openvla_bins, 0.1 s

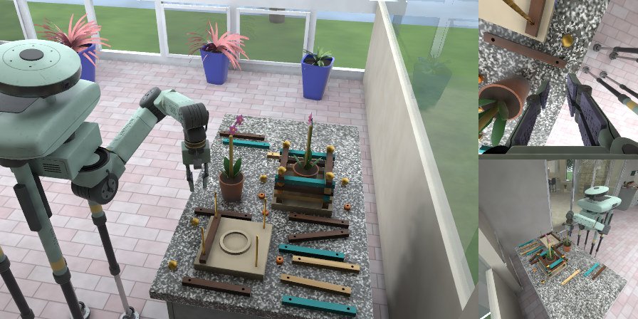R -132 74 1348, 0 81 59, -99 9 -12, 29. Base. Camera 967, 0 -81 -59

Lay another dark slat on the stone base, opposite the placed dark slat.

129 119 144 127 120 123 62 128 128 128
